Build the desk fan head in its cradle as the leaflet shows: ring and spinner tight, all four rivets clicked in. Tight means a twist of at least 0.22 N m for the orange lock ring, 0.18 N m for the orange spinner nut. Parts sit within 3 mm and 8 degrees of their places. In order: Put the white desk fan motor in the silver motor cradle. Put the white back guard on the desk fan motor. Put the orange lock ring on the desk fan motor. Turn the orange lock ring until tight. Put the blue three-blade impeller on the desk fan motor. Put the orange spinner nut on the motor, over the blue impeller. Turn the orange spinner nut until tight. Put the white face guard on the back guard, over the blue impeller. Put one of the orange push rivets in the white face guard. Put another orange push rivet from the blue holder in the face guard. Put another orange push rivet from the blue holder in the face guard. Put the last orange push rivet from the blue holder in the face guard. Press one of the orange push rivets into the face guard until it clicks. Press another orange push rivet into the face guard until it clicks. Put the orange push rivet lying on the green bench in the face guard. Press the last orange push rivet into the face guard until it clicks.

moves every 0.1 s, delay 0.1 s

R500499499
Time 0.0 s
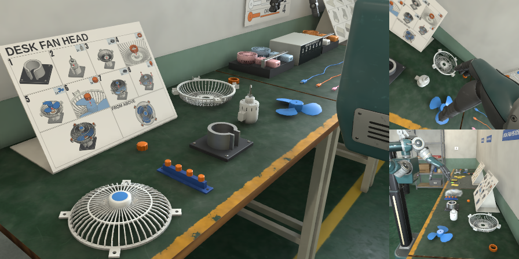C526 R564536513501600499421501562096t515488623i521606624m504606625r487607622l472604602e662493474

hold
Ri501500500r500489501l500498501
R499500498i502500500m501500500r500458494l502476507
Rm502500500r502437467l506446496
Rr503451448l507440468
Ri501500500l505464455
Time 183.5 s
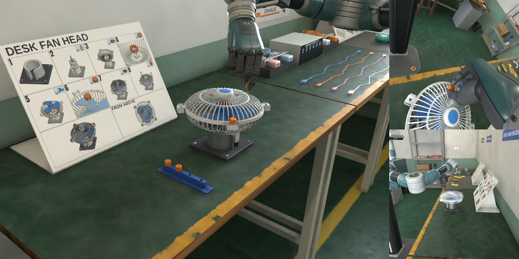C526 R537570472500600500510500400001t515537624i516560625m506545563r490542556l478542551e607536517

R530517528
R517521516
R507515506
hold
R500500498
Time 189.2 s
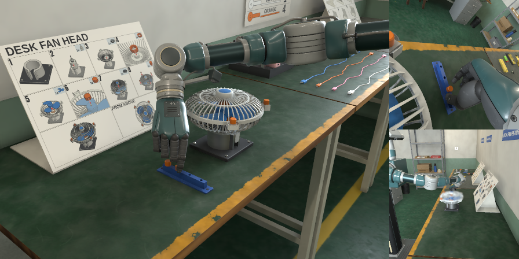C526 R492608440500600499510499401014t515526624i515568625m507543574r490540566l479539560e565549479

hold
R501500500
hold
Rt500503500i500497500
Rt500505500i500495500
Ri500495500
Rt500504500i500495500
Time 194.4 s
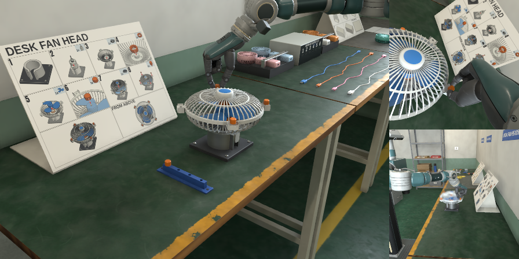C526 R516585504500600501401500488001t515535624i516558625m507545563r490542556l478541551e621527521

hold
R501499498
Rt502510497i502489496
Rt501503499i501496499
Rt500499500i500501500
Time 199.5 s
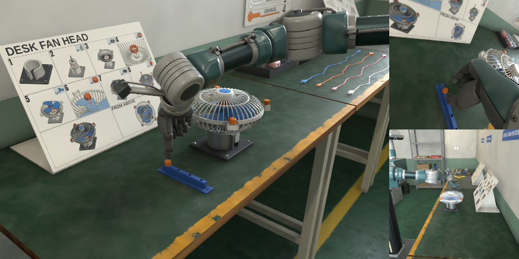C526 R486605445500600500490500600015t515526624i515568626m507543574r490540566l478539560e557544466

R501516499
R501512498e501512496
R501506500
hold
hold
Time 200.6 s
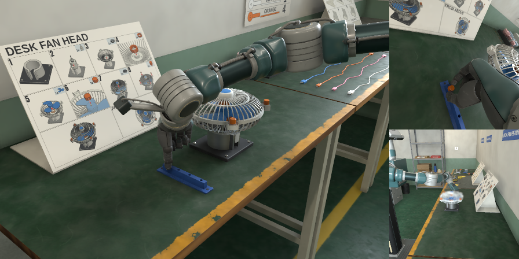C526 R486609445500600500490500600006t515531624i516560626m506543574r490540566l478539560e557548465

Rt500504500i500495500
Rt500504500i500499499
Rt500503499i501494498
Rt501508497i502489496m500500498r500501498l501500498
Rt501513495i503484494m500500497r500500497
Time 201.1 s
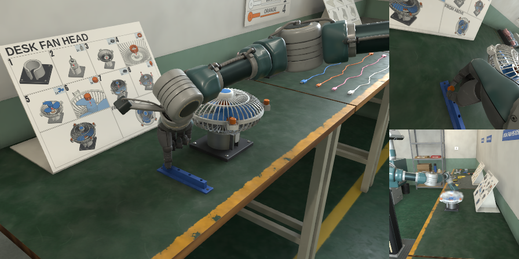C526 R486609445500600500490500600002t515533624i516558626m506543574r490540565l478539559e557548465

Ri502484494m500500497r500500497l501501497
Rm500500497r500500497
Rm500500497r500500497l501500498
Ri503485495m500500497r500500497l500500498
R501492499m500500497r500500497l500500498
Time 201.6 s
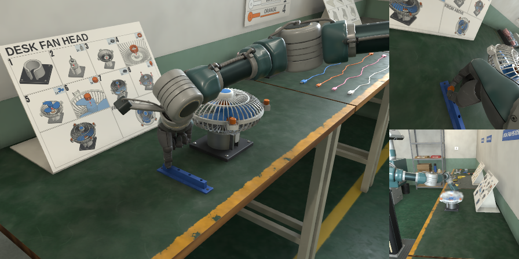C526 R486609445500600500490500600001t515534624i516557626m507544568r490540560l479540555e557548465

R501478499
R501462500m500500497r500501497l500501498
R502449503
R502442506t502513496m500500497l500501498e500462510
R503440510e500453512
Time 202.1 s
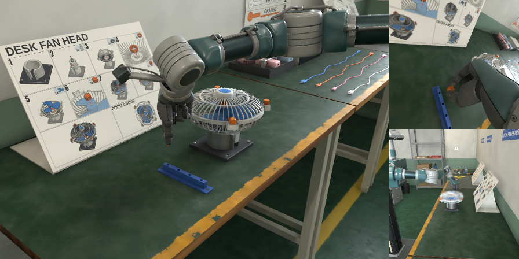C526 R486588446500600500490500600001t515533624i517556626m507544565r490541557l478541552e557536468

R506448522m500501498r499501499l500501499e507452518
R509463538500499499500e515467529
R511479551e520483536
R512495556499499500500t503514496r500502499e522496538
R510508546
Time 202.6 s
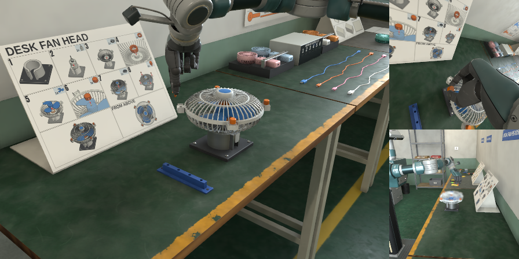C526 R492571470500600500489500599002t515533624i517557626m507545563r490543556l478542551e565521484

R507519527
R503519510
R501509501
hold
hold
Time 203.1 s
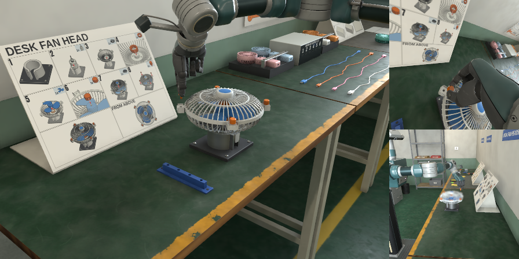C526 R493577475500600500489500599002t515534624i517557626m507545563r490543556l478542551e569525489

hold
R499504500
R499509501501501500500
R500510501
R500509500
R500508499
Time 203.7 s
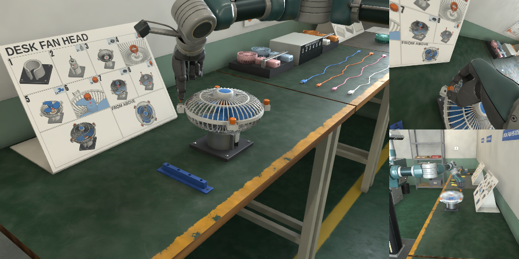C526 R493581476500600500490500599002t515534624i517557626m507545563r490543556l478542551e569527489

R500508499
R501507499
R501506499
hold
Rt504514496
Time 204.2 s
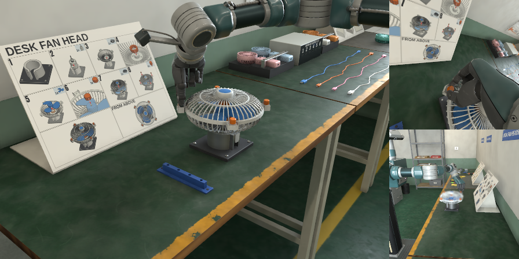C526 R493585476500600500490500599002t515534624i517557626m507545563r490543556l478542551e569529489

hold
hold
hold
hold
R500500498
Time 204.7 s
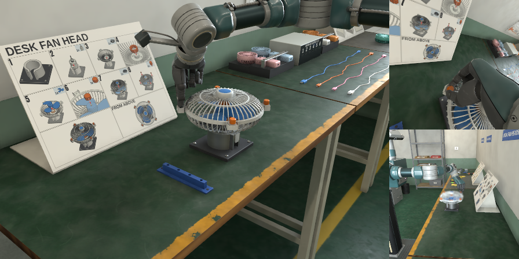C526 R493585476500600500490500599002t517534624i517557626m507545563r490543556l478542551e569529489

hold
hold
hold
Rt500507498i500493498
Rt499500500i500499500
Rt500499500i500501500
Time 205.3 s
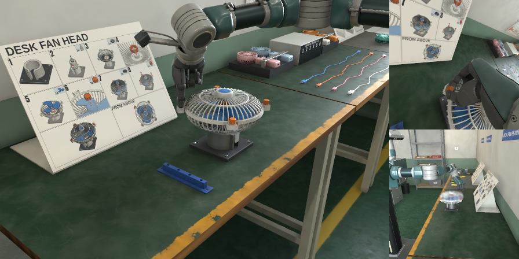C526 R493585475500600500490500599004t517532624i517558626m507545563r490543556l478542551e568529489

R500499499t500498500i500501500
R500493499t501498500i500502500
R500487499t501498500i500503500
R501484499t500493500i500509499m500499504r500498504l501498502e502489501
R501484499t499495500i499508499r500499503l500499502
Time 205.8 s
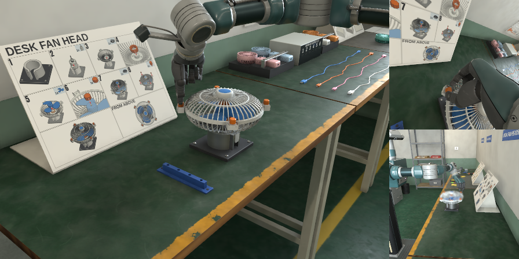C526 R492580475500600500490500599010t517528625i517562626m507544564r490543557l478541552e569526489

R501490499t498497500m500498507r500498506l500498505
Ri499502500m500500506r500499504
Rm500500506r500500504
Ri499500500m500500502r500500502l501500502
Rt500501500i499501500m500500501r500500502
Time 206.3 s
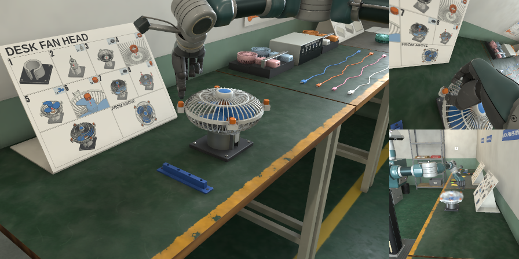C526 R493578476500600500490500599015t515525625i515568625m507543573r490541563l478539557e569525489

Rt515506500i499511501m499500505
Rt538524492i501537497m498510532r500499520l500499506
Rt548543477i505558484m496552552r497521548l497506530
Rt534555462i508555475m497596530r492573549l487540545
Rt502557456i509533480m500592496r493600511l479577522
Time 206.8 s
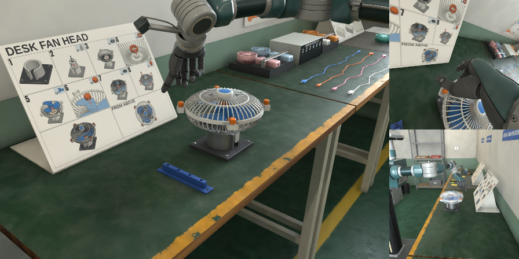C526 R493578476500600500490500599033t571577594i521632607m502618625r484589622l467561602e569525489

Rt489536471i507513490r497572487l485574494
Rt489515490i504507493m502516489r500529484l496537486
Rt496499503i498493506m500501500r500507494l499508494
Rt497486510i491464523m499461518r500481512l501492506
Rt488473513i491430527m500413505r504429512l506462514
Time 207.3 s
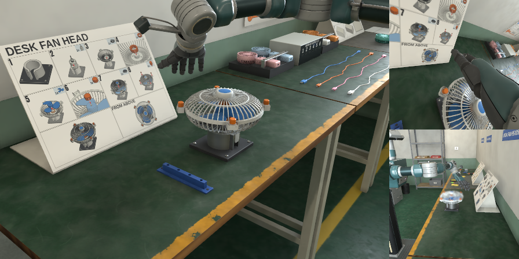C526 R493578476500600500490500599020t560597580i522628612m504636616r483634607l459616592e569525489

Rt475462507i496424514m502408467r507406478l515429495
Rt465459494i500446500m503443450r506432452l516435465
Rt469458492i501475496m502483465r503475455l504464461
Rt472460492i501490498r501497480l504493477
Rt473461492i501493499m500500496r500500493l503500494
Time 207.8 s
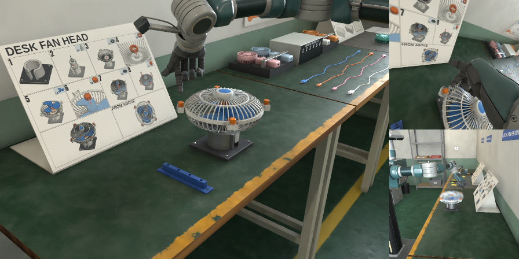C526 R493578476500600500490500599000t551587591i515559627m506544576r490540568l476538565e569525489

R500498499t473460491l502500495
R500491498t471459490l501501496
R501485498i501495499
R502493498i500497499
R503505498i500503501
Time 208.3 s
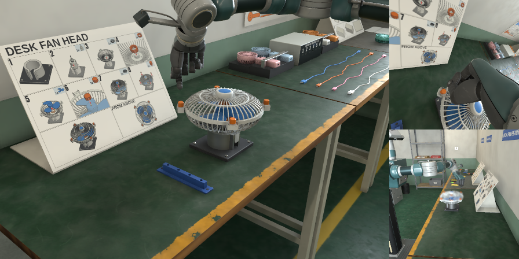C526 R493574475500600500490500599000t531557583i518541622m506544574r490540566l478539560e569523489

R502514498t493490499i499504501
R501516498499500501500i499504502
R501511498i499505502
Ri499508504
Ri498508504
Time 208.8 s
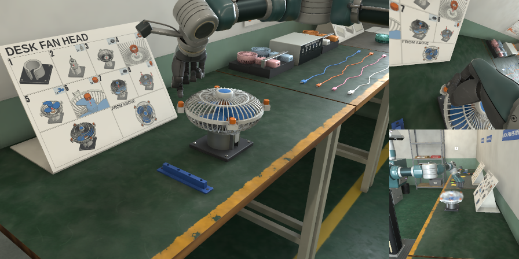C526 R493580475499600499490501599000t531556583i519538620m506544574r490540566l478539560e569527490

Rt492490499
R500500500i499508503
R500502500
R500504499
R500505499i498509504
R500504499t491493499
